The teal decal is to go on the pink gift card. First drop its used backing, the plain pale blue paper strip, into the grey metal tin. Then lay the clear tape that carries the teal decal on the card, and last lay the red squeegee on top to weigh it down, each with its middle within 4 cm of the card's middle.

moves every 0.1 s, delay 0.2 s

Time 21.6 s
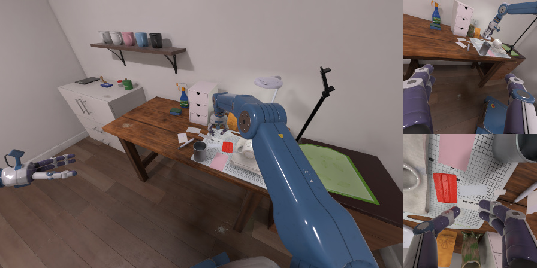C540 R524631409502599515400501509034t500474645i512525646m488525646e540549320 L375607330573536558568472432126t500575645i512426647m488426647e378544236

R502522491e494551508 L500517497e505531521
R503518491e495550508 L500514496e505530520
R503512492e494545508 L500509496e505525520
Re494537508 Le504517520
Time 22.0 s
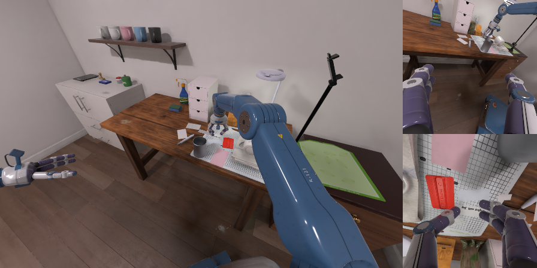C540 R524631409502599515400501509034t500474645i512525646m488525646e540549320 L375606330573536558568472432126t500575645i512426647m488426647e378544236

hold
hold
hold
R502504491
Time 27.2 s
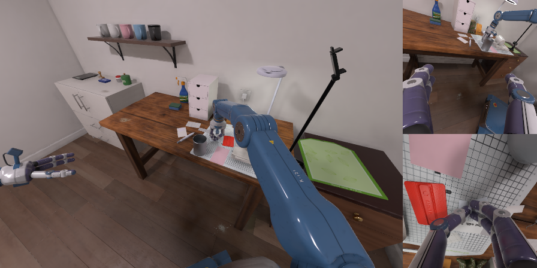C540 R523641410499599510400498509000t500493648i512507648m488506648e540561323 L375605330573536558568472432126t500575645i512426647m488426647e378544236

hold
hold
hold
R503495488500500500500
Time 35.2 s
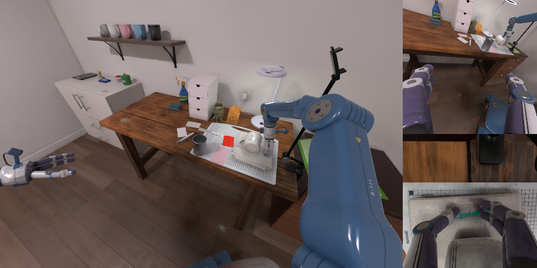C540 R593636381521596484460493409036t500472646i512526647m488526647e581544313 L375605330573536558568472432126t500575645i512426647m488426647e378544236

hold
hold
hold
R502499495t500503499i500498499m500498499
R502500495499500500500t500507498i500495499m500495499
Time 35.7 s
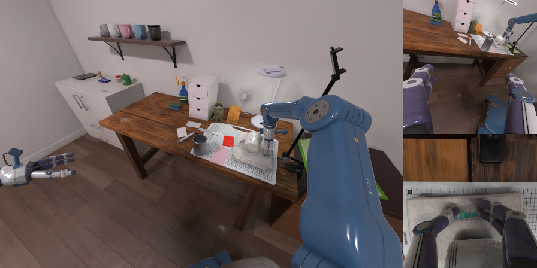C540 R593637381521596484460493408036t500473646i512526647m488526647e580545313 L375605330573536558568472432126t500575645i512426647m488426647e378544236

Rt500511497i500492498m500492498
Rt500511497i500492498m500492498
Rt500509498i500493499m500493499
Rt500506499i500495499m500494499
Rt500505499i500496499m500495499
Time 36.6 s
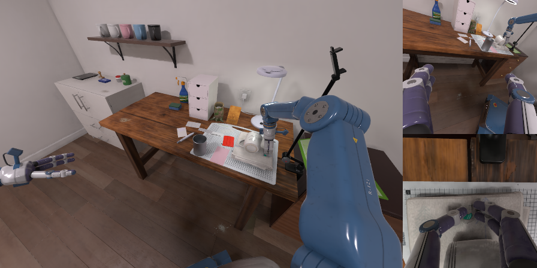C540 R593637381521596483461492408010t500487642i512514644m488515644e580545313 L375605330573536558568472432126t500575645i512426647m488426647e378544236

Ri500502501m500501501
Rt500498501i500501501
Ri500501501
Rt500501500
R502498495500501499500t500504499i500497500m500497500
R502497495t500506498i500495499m500496499
Ri500495499m500495499
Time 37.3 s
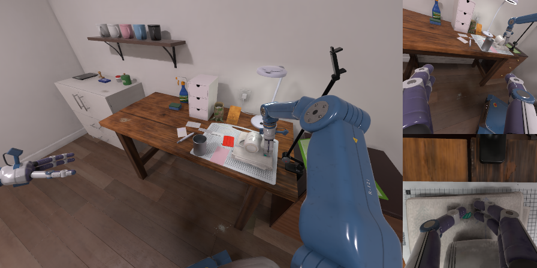C540 R593637381521596483461492408012t500485644i512515646m488514645e580545313 L375605330573536558568472432126t500575645i512426647m488426647e378544236

Rt500504499i500496499m500496499
R502499496t500503499i500497499
Ri500497500m500498500
Rt500498503i500499502m500500502
Rt500498503m500500502
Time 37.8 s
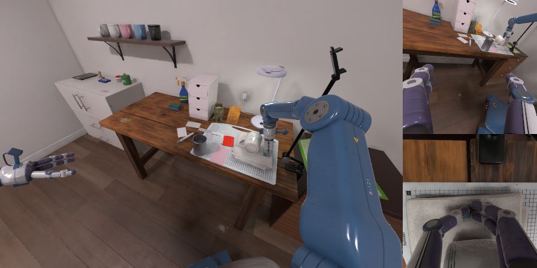C540 R593637380521596483460492409000t500492642i512509645m488509644e580545313 L375605330573536558568472432126t500575645i512426647m488426647e378544236

Rt500499503i500498502m500498502
Rt500503501i500496500m500497501
Rt500497500i500504500m500505500
R501496494t500486500i500515499m500516499
R500492491i500515500m500519499
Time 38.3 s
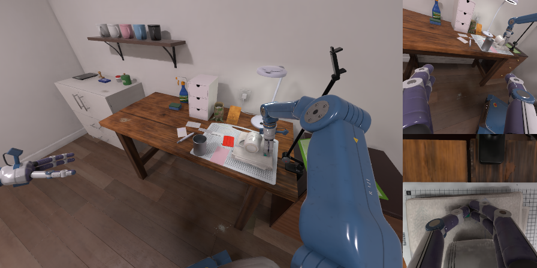C540 R593637380521596483460492409000t500491645i512507647m488508647e580545313 L375605330573536558568472432126t500575645i512426647m488426647e378544236

R498491487501500502500
R497493483501501504500m500504500
R497497482500501503500m500498501
R498500484
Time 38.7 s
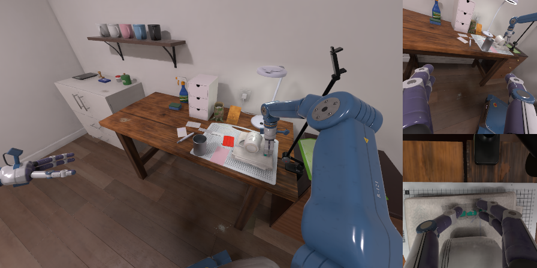C540 R592635378519597484461492408028t500478645i512521647m488525646e582542311 L375605330573536558568472432126t500575645i512426647m488426647e378544236

R499503488
R500506491m500499500
R501506494
R502504495
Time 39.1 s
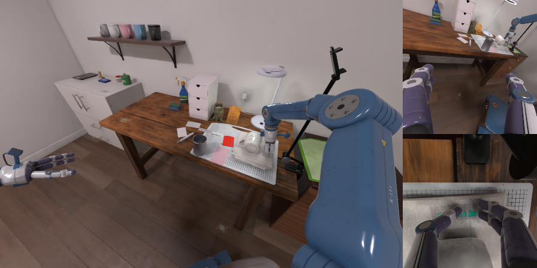C540 R590636373517597484460492409028t500477645i512522647m488522647e586540308 L375605330573536558568472432126t500575645i512426647m488426647e378544236

R502502496
hold
hold
hold
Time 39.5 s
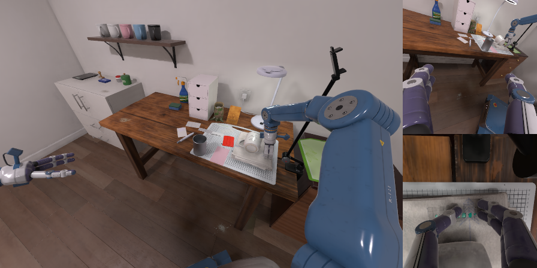C540 R590638373517597483460491409028t500477645i512522647m488522647e586540308 L375605330573536558568472432126t500575645i512426647m488426647e378544236

hold
Rt500501500i500499500m500499500
Rt500503499i500497499m500498499
hold
hold
Rm500498500
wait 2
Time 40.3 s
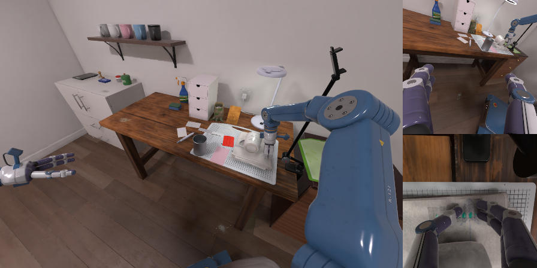C540 R590638373517597483461491409025t500478645i512519646m488520646e586540308 L375605330573536558568472432126t500575645i512426647m488426647e378544236

R502500495t500505499i500497500m500496499
Rt500509498i500495499m500494499
Rm500494498
Rt500508498i500495499m500494499
Rt500506498i500496499m500494498
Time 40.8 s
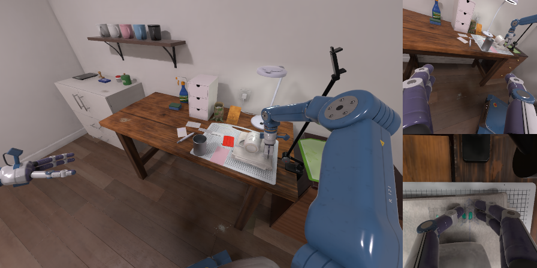C540 R590638373517597483461491409017t500482644i512516645m488518646e586540308 L375605330573536558568472432126t500575645i512426647m488426647e378544236

Ri500496499m500494499
Rt500504499
Ri500497499m500495499
Rt500503500
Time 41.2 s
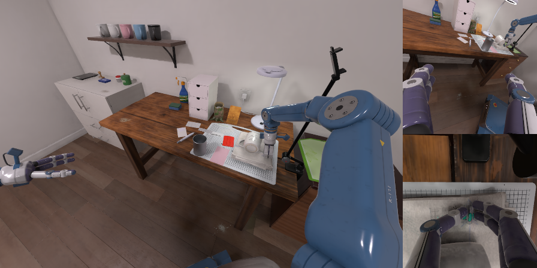C540 R590638373517597483461491409008t500488642i512512644m488514645e586540308 L375605330573536558568472432126t500575645i512426647m488426647e378544236

Ri500498500m500496499
hold
Rt500506498i500496500m500494499
Rt500507497i500495499m500494498
Rm500493498
Rt500507497i500495498
hold
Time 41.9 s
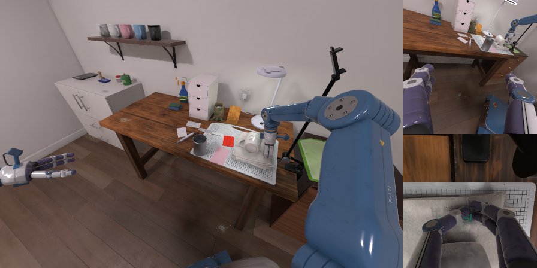C540 R590638373517597483460491409001t500491643i512508644m488510645e586540308 L375605330573536558568472432126t500575645i512426647m488426647e378544236

Rt500507498
hold
Rm500494498
Rt500507497i500495498
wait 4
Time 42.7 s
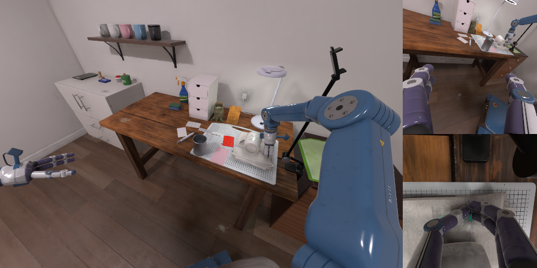C540 R590638373517597483461491409000t500492643i512508644m488509645e586540308 L375605330573536558568472432126t500575645i512426647m488426647e378544236

R502495496t500505498i500496499m500495498
R501491497t500504499m500496499
R501487497t500503499i500497500
R501485497m500497499
R501485497m500497499
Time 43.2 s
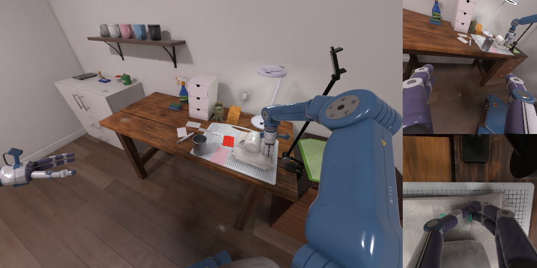C540 R589636373517597483461491409000t500491643i512508645m488509645e586540307 L375605330573536558568472432126t500575645i512426647m488426647e378544236

R501487496t500503499
R502490496
R502494496
R502497496
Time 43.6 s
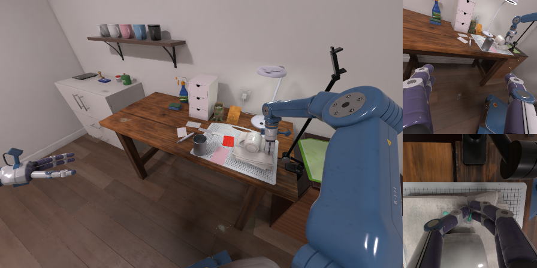C540 R589631373517597483461491409000t500491644i512507645m488509645e586538306 L375605330573536558568472432126t500575645i512426647m488426647e378544236

R502498496
hold
hold
Rt500503499i500499500m500498500
Rt500502500m500499500
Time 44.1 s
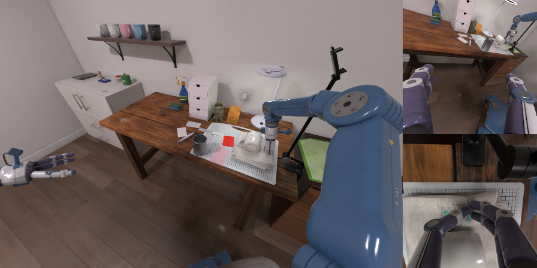C540 R589630373517597483460491409000t500491644i512507645m488509645e586537306 L375605330573536558568472432126t500575645i512426647m488426647e378544236

Rt500501500i500500501
hold
Rm500499500
hold
hold
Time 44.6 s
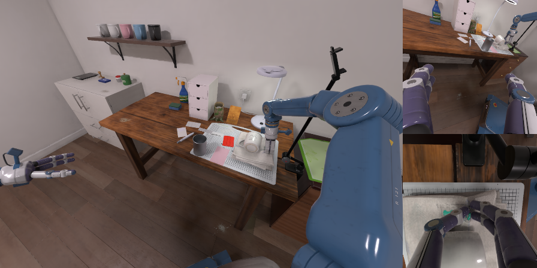C540 R589630373517597483460491409001t500490645i512508646m488509646e586537306 L375605330573536558568472432126t500575645i512426647m488426647e378544236

hold
Rt500502502i500496501m500497501
hold
Rt500488501i500512500m500511500
hold
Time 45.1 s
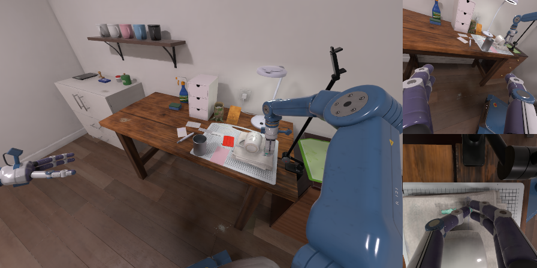C540 R589630373517597483460491409000t500492645i512506647m488507646e586537306 L375605330573536558568472432126t500575645i512426647m488426647e378544236

hold
hold
hold
hold
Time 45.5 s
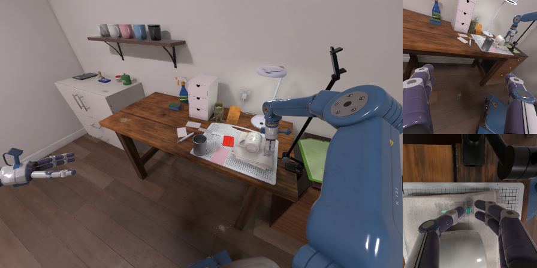C540 R589630373517597483460491409020t500481646i512517646m488517646e586537306 L375605330573536558568472432126t500575645i512426647m488426647e378544236

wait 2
R505499501t500490500i500510500m500510500
R508499507t500487500i500514500m500514500
R511501513501500500500t500488500i500512500
R512503517502500501500
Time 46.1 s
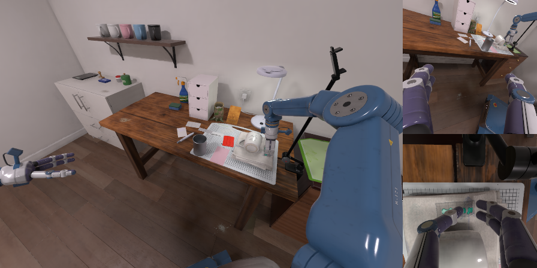C540 R589630374517597483460491409025t500478646i512520647m488520646e586538307 L375605330573536558568472432126t500575645i512426647m488426647e378544236

R512504517
R511505516501501500500
R508507510
R505508504
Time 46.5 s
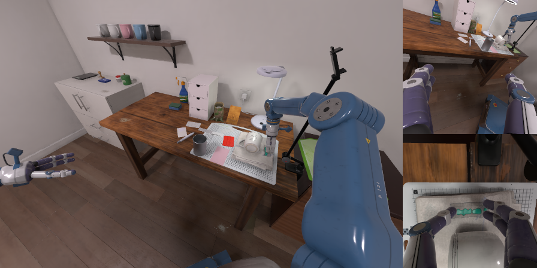C540 R594632382516597484461492408048t500467646i512532647m488532646e582543312 L375605330573536558568472432126t500575645i512426647m488426647e378544236

R504507499
R503506496
R502505495
R501504495
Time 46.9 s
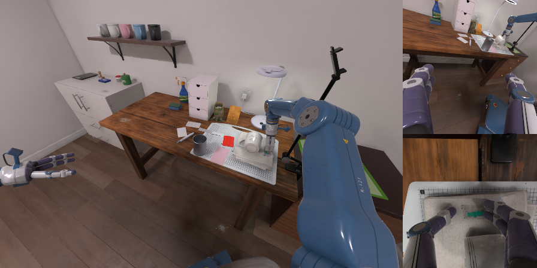C540 R596635386516597485460492409049t500466646i512532647m488532646e579550316 L375605330573536558568472432126t500575645i512426647m488426647e378544236

hold
hold
R502499495m500500501
hold
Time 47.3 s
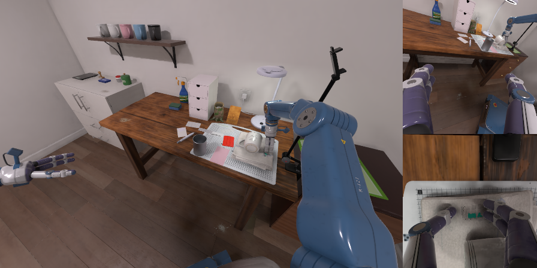C540 R596637386516598485460492409049t500466645i512532647m488532646e579551316 L375605330573536558568472432126t500575645i512426647m488426647e378544236

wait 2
R502500496m500499500
R501501496t500506499i500495499m500495499
Rt500512497i500491498m500490498
Rt500516496i500488497m500487497
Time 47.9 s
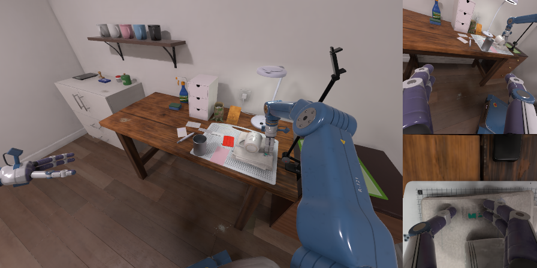C540 R596638387516598485460493409048t500467645i512532647m488532647e579551316 L375605330573536558568472432126t500575645i512426647m488426647e378544236

Rt500514496i500489498m500487497
Rt500511498i500491499m500489498
Rt500508499i500493500m500491499
Rt500507499i500494499m500492499
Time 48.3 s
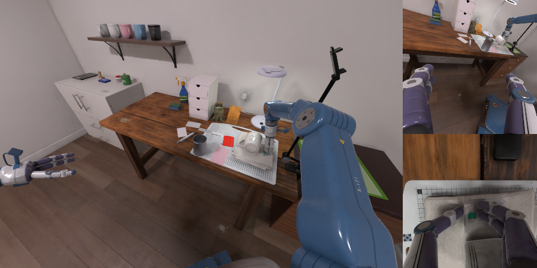C540 R596638387516598485460492409022t500482642i512520644m488521644e579551316 L375605330573536558568472432126t500575645i512426647m488426647e378544236

Rt500504500i500495500
Rt500501501i500498501m500498501
Rt500498502i500501501
Rt500497502i500502501m500501502
